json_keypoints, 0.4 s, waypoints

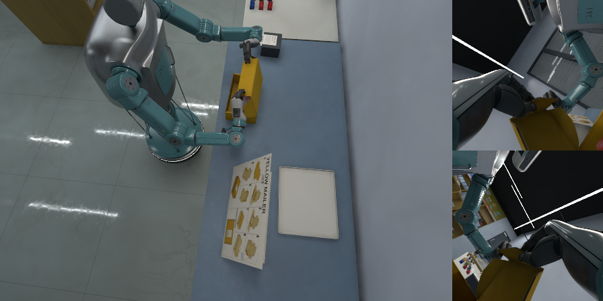R 530 -108 1003, 20 94 -29, -26 33 91, 0, tips 17 38 124, 21 51 125, 5 51 125. L 542 81 1003, 8 -96 -29, 29 30 -91, 0, tips 16 -37 124, 21 -51 126, 6 -51 125. Base. Camera 558 -739 1920, -7 35 -93, 99 12 -3
{"right": {"points": [505.6, -220.6, 1037.6, 532.6, -111.5, 994.3, 527.5, -104.9, 1012.5], "thumb": [16.8, 37.9, 124.4], "index": [20.9, 50.9, 125.1], "middle": [4.7, 51.0, 124.7]}, "left": {"points": [532.4, 195.8, 1037.5, 544.9, 84.2, 994.1, 539.1, 78.3, 1012.3], "thumb": [16.3, -37.5, 124.0], "index": [21.4, -50.6, 125.7], "middle": [5.6, -51.0, 124.6]}, "base": [0.0, 0.0, 0.000]}

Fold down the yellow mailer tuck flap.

{"right": {"points": [519.1, -222.2, 1059.5, 540.1, -113.7, 1011.3, 544.5, -107.3, 1033.3], "thumb": [16.6, 35.1, 124.0], "index": [21.0, 53.5, 125.5], "middle": [4.7, 53.4, 125.1]}, "left": {"points": [545.5, 195.4, 1059.4, 552.6, 85.1, 1011.3, 556.1, 78.1, 1033.7], "thumb": [16.1, -35.5, 124.4], "index": [21.5, -54.1, 126.1], "middle": [5.6, -54.0, 124.1]}}
